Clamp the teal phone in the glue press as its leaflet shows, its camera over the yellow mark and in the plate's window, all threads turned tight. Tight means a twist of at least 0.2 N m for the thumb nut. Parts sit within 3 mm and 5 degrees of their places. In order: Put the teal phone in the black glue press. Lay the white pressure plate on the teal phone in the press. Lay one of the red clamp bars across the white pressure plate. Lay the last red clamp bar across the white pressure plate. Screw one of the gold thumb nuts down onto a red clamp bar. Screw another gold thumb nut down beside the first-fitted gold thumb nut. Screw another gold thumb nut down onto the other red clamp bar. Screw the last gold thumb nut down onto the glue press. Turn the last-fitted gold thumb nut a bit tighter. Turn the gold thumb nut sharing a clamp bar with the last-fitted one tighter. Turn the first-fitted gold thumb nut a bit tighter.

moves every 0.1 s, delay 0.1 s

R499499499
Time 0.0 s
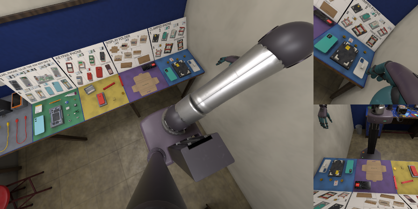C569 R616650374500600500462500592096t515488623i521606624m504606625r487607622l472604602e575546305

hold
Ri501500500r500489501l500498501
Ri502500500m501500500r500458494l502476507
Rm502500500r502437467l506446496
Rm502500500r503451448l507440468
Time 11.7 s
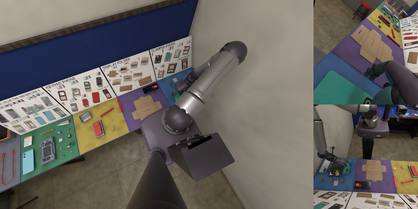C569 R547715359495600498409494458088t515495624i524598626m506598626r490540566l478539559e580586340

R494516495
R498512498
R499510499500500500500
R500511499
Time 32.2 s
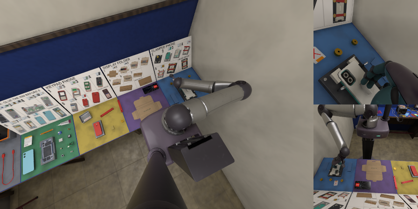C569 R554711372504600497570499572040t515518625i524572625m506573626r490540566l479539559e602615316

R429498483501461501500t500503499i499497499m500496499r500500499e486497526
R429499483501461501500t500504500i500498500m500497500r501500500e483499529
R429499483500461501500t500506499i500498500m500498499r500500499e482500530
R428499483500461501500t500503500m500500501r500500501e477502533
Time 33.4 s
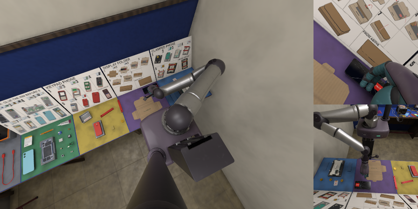C569 R482710356501600503443498582032t515523625i524570626m506570625r490540566l479539559e572613351

R429499484500461501500e441484532
R429500484500461502500
R429499485499461502500
R430500485499461502500
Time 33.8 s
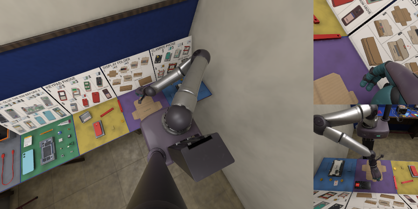C569 R459710351499600503412497548032t515523625i524570626m506570625r490540566l479539559e550606361

R430500485499461501500
R430501485499462501500
R431501486499463501500
R436503487499466501500
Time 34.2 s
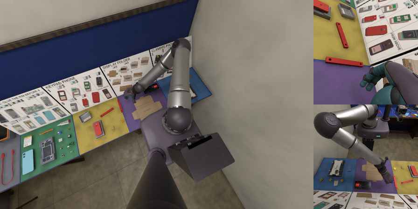C569 R435711345497600501400497505032t515523625i524570626m506570625r490540566l479539559e519595364

R443506488499469501500
R455511490500475501500
R467513492500481501500
R479512495500488501500
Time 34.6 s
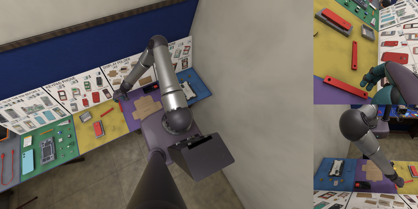C569 R415715341497600499405497468031t515523625i524570626m506570625r491540566l479539559e497594359

R487508497500493501500
Re489505497
R498502499500498500500
hold
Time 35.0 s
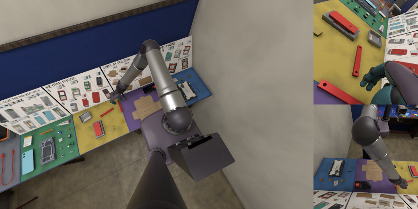C569 R412717341496600499408496462031t515523625i524570626m506570625r490540566l479539559e492597358

hold
hold
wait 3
R503499500
hold
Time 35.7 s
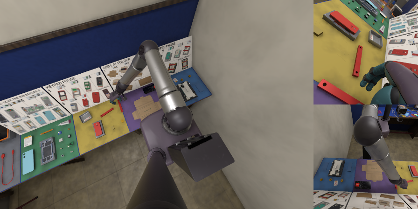C569 R412717341497600499408496461031t515523625i524570626m506570625r491540566l479539559e491597358

hold
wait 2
R501501499
R501505500
R501511500500499501500
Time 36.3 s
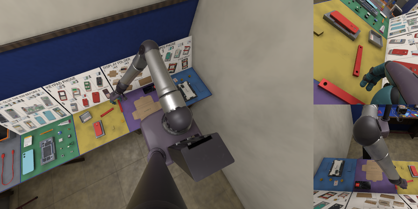C569 R412718341497600499408496461031t515523625i524570626m506570625r491540566l479539559e491597358

R501515500
R501519499
R501520500500499500500
R501519500
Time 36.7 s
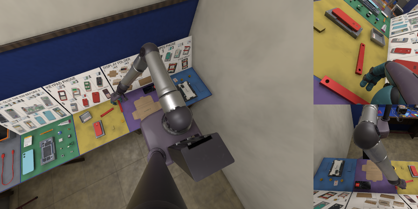C569 R412723341496600498408496460031t515523625i524570626m506570625r491540566l479539559e491603359

R501516500t500507500i500493500m500494500
R501511499t500503500i500497500m500499500
R501507499t500507498i499496499m500497499r500500499l500500499
Rt500505500i500494500m500495500r499500500l500499500
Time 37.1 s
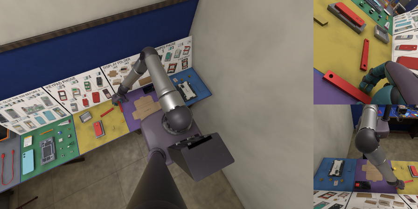C569 R412729341496600498409496460024t515528625i524566626m506567625r491540566l479539559e491608359

Rt500504500i500495500m500496500
Ri500495500m500496500r500500501l500500501
Rt500505500i500499500m500495500
R501501500500499501500t500502499i500498499m499500500
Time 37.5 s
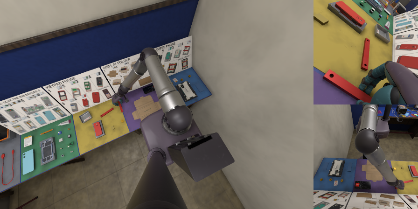C569 R412729341496600498409496460017t515530625i524561626m506562625r490540566l479539560e490608359

Rt500506498i499496499m500500499r500500499l500500499
Rt500510497i499494498m500498498r500500497l501500497
Rt500511497
R501501499500500500500m500497499r500500497l501501497
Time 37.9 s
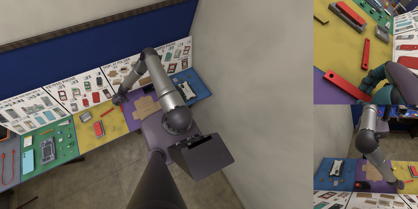C569 R412729341496600498409496459015t516531624i524560625m506561624r490540564l479539558e491608359

Rr500500497
Rr500500497l500500498
R501498499r500500497l500500498
R501495499r500500497l500500498
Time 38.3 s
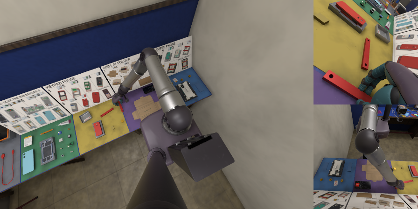C569 R412729341496600498409496459014t515531624i524560625m506561624r490540560l479540554e490608359

R502487499
R506477501500501501500r500501498l500501498
R513467503500503501500
R522461506500506500500
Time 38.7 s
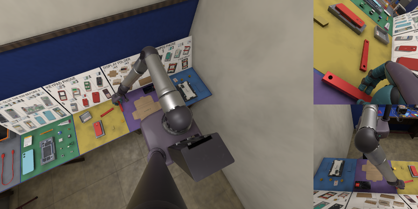C569 R413724341496600498409496460014t515532624i524560625m506561624r490540558l479541552e493602359

R533462509500509500500t501509498r499501499l500501499
R545468512500512500500
R556478515499515500500
R565487518499518500500r500501499
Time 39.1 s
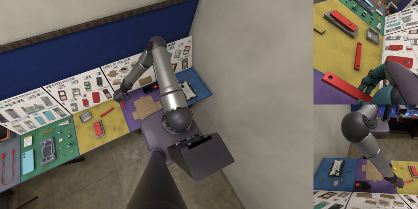C569 R424713345495600499405495470014t515532624i524560625m506561624r490541557l478542551e509592362

R570494520499519500500
R572497520500520500500
R573498520500520500500
R573499520500520499500
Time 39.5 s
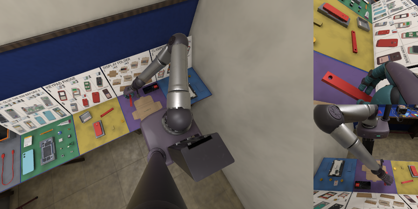C569 R447710351495600500400495492014t515532624i524560625m506561624r490542556l478542551e537593362

R573499521500520499500
R573499521500520500500
R573499520500520500500
R573499520500520500500
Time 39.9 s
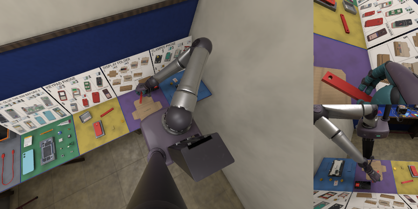C569 R471710359495600501401495516014t515532624i524560625m506561624r490542556l478542551e564595354

R573499520500520499500
R573499521500520499500
R572500520500520500500
R572501520500520500500
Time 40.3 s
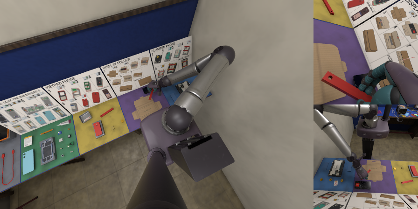C569 R496710366496600502408495538014t515532624i524560625m506561624r490542556l478542551e583593339

R572501520500520500500
R573501520500520499500
R573500520500520500500t502509498r500501499
R572500520500520500500
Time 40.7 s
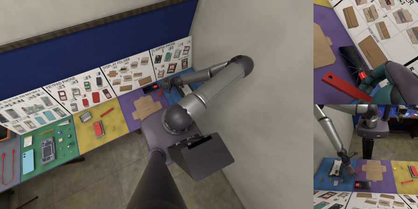C569 R523710374496600503421495561014t515532624i524560625m506561624r490542556l478542551e595593325

R572500521500520500500
R572501521500520499500
R571501520500520499500e510496478
R568501519500519499500
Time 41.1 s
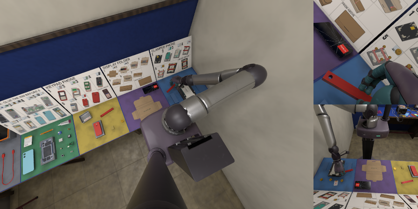C569 R548711381497600503437496578014t516532624i524560625m506561624r490543556l478542551e600592314

R562501517500518500500
R554503515500515500500
R543505512500512500500
R531507509500509499500
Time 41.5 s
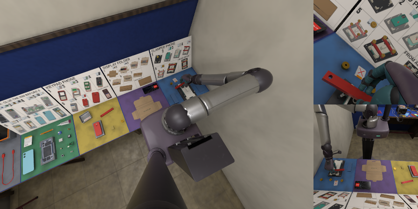C569 R565712386497600503452496587014t516532624i524560625m506561624r490543556l478542551e602592311

R520507505500506499500
R510507502
R505505501
R502502500501501500500
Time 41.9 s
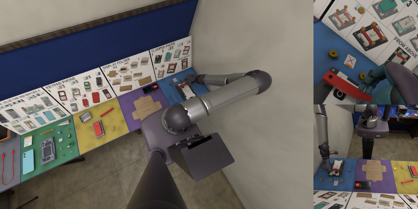C569 R572714388498600503458496591014t516532624i524560625m506561624r490543556l478542551e602595311

R500500500
hold
hold
hold
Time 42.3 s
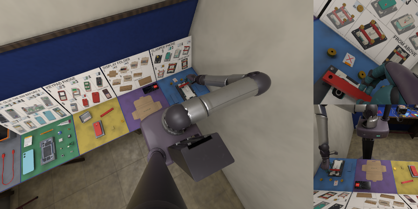C569 R573715389498600504458495591014t516532624i524560625m506561624r490543556l478542551e603595310

hold
R498500499
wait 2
R498499499
hold
R499499499
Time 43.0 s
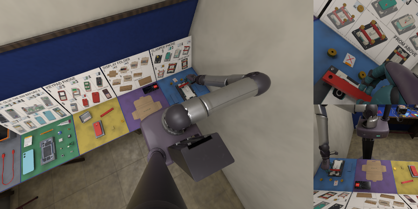C569 R572715389498600504458495591014t516532624i524560625m506561624r490543556l478542551e603596310

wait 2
R500499499499501501500
R500500500499503501500
hold
R499502500499502500500
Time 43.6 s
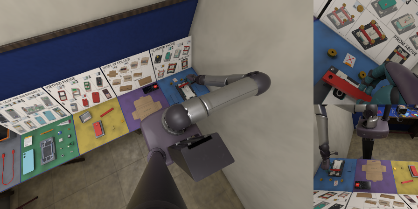C569 R572715389497600503460496592014t516532624i524560625m506561624r490543556l478542551e603596310

R499504499
R499507499
R499509499
R499510499
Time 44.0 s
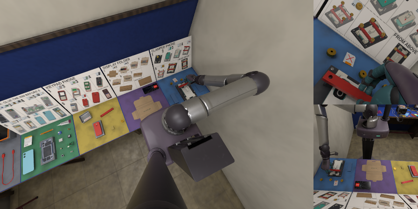C569 R572717389497600503461497592014t516532624i524560625m506561624r490543556l478542551e603597311

R500509499
R500509499
R500507499
R499505499
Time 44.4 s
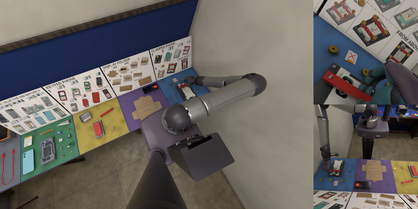C569 R572720389497600503461497592014t516532624i524560625m506561624r490543556l478542551e603601311

hold
hold
hold
Rt501507498i500497499
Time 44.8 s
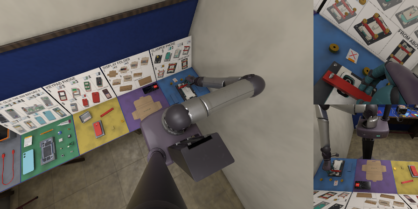C569 R572721389497600503461497592016t515531625i524561626m506562625r490543556l478542551e603601311

Rt500502500i500499500m500499500
Rt500499500i500501500m500501500
R500499499500499500500t500497500i500503500m500503500
R500496499t500495500i500505500m500505500
R498492499
R493484497i500504500m500502500r500499504l501498502
R489480496r500499503l501497503
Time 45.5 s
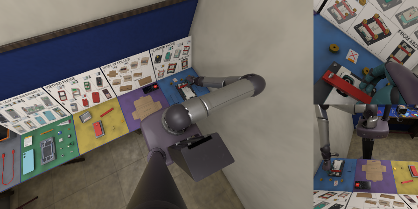C569 R572720389497600502460497592025t515526625i524566626m506566625r490543556l478542551e603599311

R491483496m500501501r500498506l500498505
Rr500499504
R498496499l500499503e502500495
Rr500500502l501500502
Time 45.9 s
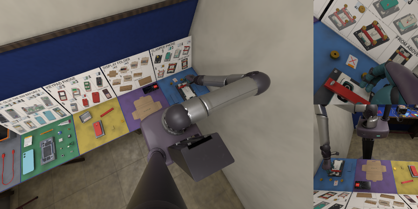C569 R570715388498600503460497592027t515526625i524568626m507567625r490541562l478539556e603595310

Rr500500502l501500502
Rr500500502e503505495
Rr500500502l500500502
hold
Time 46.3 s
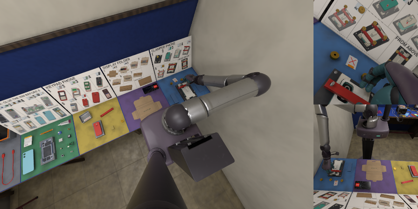C569 R569715388497600502460497592027t515526625i524568626m507567626r490541564l479539559e604597309

Re503505494
Rr500500501
hold
Re503506494
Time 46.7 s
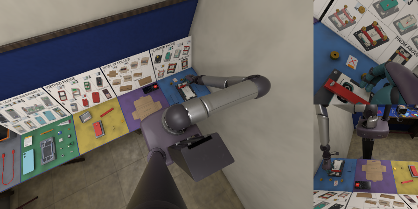C569 R570715388497600503460497592027t515526625i524568626m507567626r490541566l479539560e604598307

hold
R496498498t500498500i500502500m500502500e503504493
R482492493500499500500e496488506
R465487487500498500500e486467521
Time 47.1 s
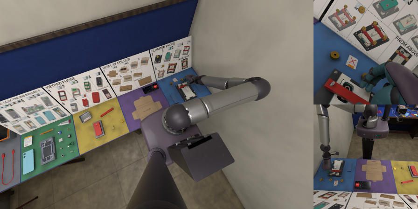C569 R569715388497600502460497592029t515525625i524569626m507569626r490541566l479539560e605599306

R447487481e471454543
R437491477501497500500e459453556
R432495475e451461561
R430497474500497499500e449471559
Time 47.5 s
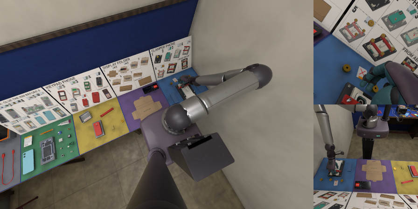C569 R552711382497600503457496590031t515524625i524570626m507569626r490541566l479539560e593584322

R429498473500497499500e447481556
R429499472500497499500
R429499473500497500500
R429499473500497500500
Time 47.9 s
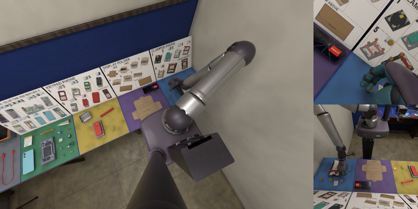C569 R528711373497600503455496589031t515524625i524570626m507569626r490541566l479539560e576579340

R429499473500497500500
R428499472500497500500
R428499472500497500500e439512534
R428499472500497500500e437513530
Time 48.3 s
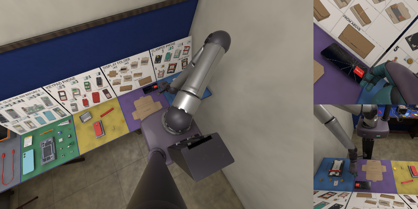C569 R504710364497600503452496587031t515524625i524570626m507569626r490541566l479539560e556582354

R429499473500497499500e435515525
R428499473500497499500e433516521
R429499473500497500500e431516515
R429500472500497500500e430517510
